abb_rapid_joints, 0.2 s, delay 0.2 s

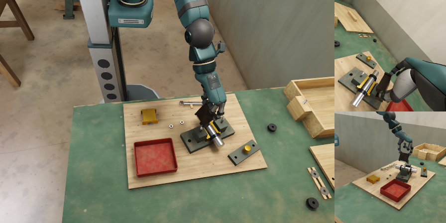R joints 66 36 91 16 2, 340 -586 186, 2 1 -100, 39 -92 0, 33, tips 16 15 124, 16 82 126, 6 45 62. Torso joints 694. Base. Camera 155 -972 725, 7 57 -82, 100 -3 7
MoveAbsJ [65.9,36.2,91.1,15.8,1.8], vmax, fine, tool0;
g_MoveTo 33.1;
Set_thumb [15.8,15.2,124.4];
Set_index [15.9,81.6,125.6];
Set_middle [6.2,44.8,62.5];
Set_torso [694.2];
Set_base [0.0,0.0,0.0];

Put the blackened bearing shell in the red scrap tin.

MoveAbsJ [67.5,36.6,90.9,15.7,1.7], vmax, fine, tool0;
g_MoveTo 18.0;
Set_thumb [17.4,44.9,117.0];
Set_index [18.3,51.7,119.4];
Set_middle [6.2,44.8,62.4];
Set_base [0.1,0.0,0.0];
